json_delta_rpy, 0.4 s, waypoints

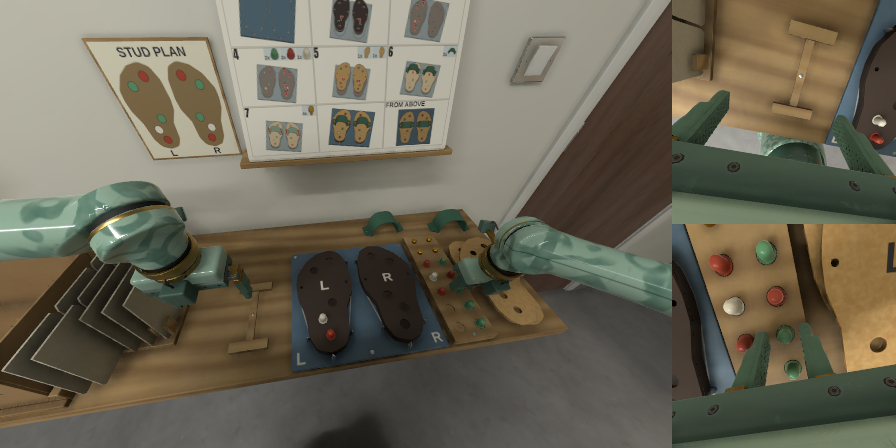R 471 -303 38, 25 4 -97, 14 -99 0, 32. L 386 222 138, 14 1 -99, 15 -99 1, 110. Base. Head 0 43. Camera 176 0 508, 74 0 -68, 0 -100 0

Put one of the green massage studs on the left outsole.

{"right": {"position": {"x": -0.6, "y": 0.0, "z": -7.5}, "rotation": {"roll": -0.2, "pitch": 0.0, "yaw": 0.0}}, "left": {"position": {"x": -0.1, "y": 0.1, "z": 0.0}}, "base": {"forward": -0.1, "left": -0.1, "turn_left": 0.0}, "head": {"pan": -0.1, "tilt": 0.0}}
